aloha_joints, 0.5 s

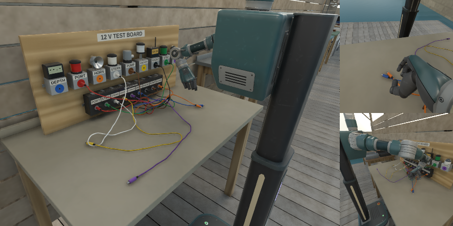R joints 79 49 -106 70 -72 100 68, 446 -352 110, -19 -40 -90, -77 63 -11, 15, tips 17 26 106, 17 68 108, 7 44 74, -10 40 66, -22 39 60. Torso joints 754. Base. Camera -189 663 557, 55 -69 -46, -76 -64 5
[1.385, 0.862, -1.843, 1.213, -1.262, 1.749, 1.179, 0.15, 0.017, 0.026, 0.106, 0.017, 0.068, 0.108, 0.007, 0.044, 0.074, -0.010, 0.040, 0.066, -0.022, 0.039, 0.060, 0.754, 0.000, 0.000, 0.000]

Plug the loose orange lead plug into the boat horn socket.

[1.239, 0.858, -1.754, 0.955, -1.005, 1.678, 1.345, 0.15, 0.017, 0.026, 0.106, 0.017, 0.068, 0.108, 0.007, 0.044, 0.074, -0.010, 0.040, 0.065, -0.021, 0.039, 0.060, 0.754, 0.000, 0.000, 0.000]
